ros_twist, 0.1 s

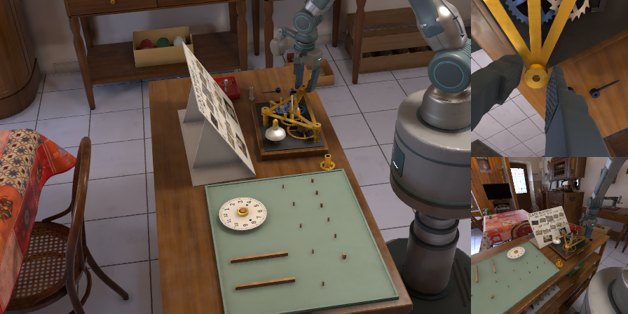R 452 -256 103, 8 -6 -99, 80 -60 10, 31. Base. Camera 555 1607 1242, 5 -79 -61, -100 -3 -5

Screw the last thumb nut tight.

twist: {linear: {x: 0.009, y: 0.030, z: 0.003}, angular: {x: 0.04, y: -0.02, z: 2.09}}
gripper: {position: 0.031}
cmd_vel: {linear: {x: 0.000, y: 0.000}, angular: {z: 0.00}}
